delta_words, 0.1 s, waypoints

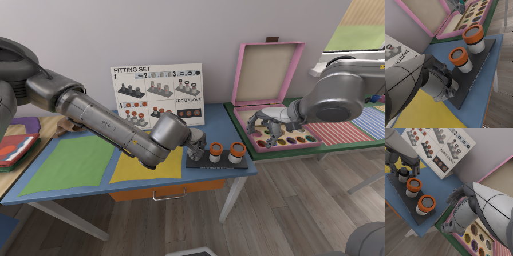R 235 358 346, 0 100 0, -40 0 92, 59, tips 13 14 134, 25 89 135, 7 89 135, -11 44 71. L 15 449 347, 0 100 0, -53 0 -85, 22, tips 15 -31 134, 26 -69 135, 6 -69 135, -11 -44 68. Base. Head -8 42. Camera 1249, 0 67 74, 100 0 0

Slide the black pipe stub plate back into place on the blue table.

R left 60 down 15 near 2 ccw 9 open 1t500500500i500500500m500500500r500500500 L right 0 close 15t505459480i496523491m499521490r500499495 B500500500 E501500
